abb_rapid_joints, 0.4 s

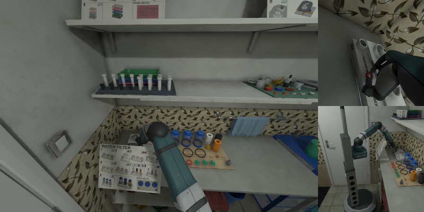R joints -12 56 89 -2 -11, 696 139 40, 4 -11 -99, 94 35 0, 9, tips 18 30 106, 18 63 108, 6 45 65. Torso joints 731. Base. Camera 27 149 847, 83 -23 -50, -27 -96 0
MoveAbsJ [-11.6,55.5,88.9,-1.9,-11.4], vmax, fine, tool0;
g_MoveTo 9.3;
Set_thumb [17.5,29.7,106.3];
Set_index [17.6,63.3,107.9];
Set_middle [6.2,44.5,65.2];
Set_torso [730.8];
Set_base [0.0,0.0,0.0];

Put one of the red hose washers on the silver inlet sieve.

MoveAbsJ [-15.2,56.2,80.7,5.6,-11.5], vmax, fine, tool0;
g_MoveTo 5.4;
Set_thumb [17.4,31.4,104.8];
Set_index [18.1,58.9,106.1];
Set_middle [6.2,44.6,65.2];
Set_base [0.2,0.0,0.0];
